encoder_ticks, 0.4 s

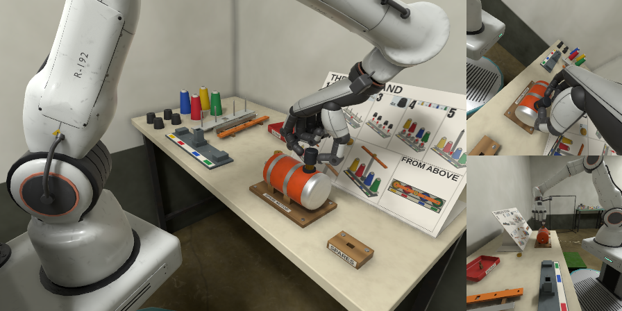R joints 48 20 94 -4 106 -165, 443 -276 133, 1 -1 -100, 24 97 -1, 18, tips 24 38 155, 24 95 156, 9 61 105, -14 57 93, -30 56 85. Torso joints 392. Base. Camera -113 -430 431, 74 48 -46, 54 -84 -1
2593,2279,3120,2007,3258,170,18,24,38,155,24,95,156,9,61,105,-14,57,93,-30,56,85,392,0,0,2048

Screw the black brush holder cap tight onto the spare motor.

2596,2276,3125,2016,3249,186,11,24,43,155,24,90,156,9,62,105,-14,57,93,-30,55,84,392,0,0,2048
